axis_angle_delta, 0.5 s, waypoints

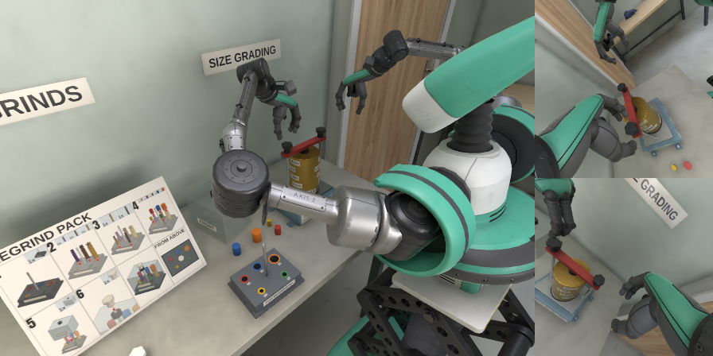R 443 -143 356, 1 0 -100, 100 10 1, 46, tips 15 17 125, 24 78 126, 6 77 126, -10 40 66, -21 39 59. L 488 98 338, 1 0 -100, -15 99 0, 46, tips 16 -17 124, 23 -78 125, 6 -78 125, -10 -41 63, -21 -39 56. Base. Camera -101 621 712, 66 -50 -56, -63 -78 -5

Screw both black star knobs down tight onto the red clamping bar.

right position: -1.5 -1.4 0.8; rotation: -0.08 0.08 0.99 4.5; thumb: 0.0 0.0 0.0; middle: 0.0 0.0 0.0; ring: 0.0 0.0 0.0; little: 0.0 0.0 0.0
left position: -5.7 5.9 2.9; rotation: 0.00 0.00 1.00 18.1; gripper: 4.6; thumb: 0.0 0.0 0.0; index: 0.0 0.0 0.0; middle: 0.0 0.1 0.1; ring: 0.0 0.0 0.3; little: 0.0 0.0 0.3
base: 0.0 0.0 0.0
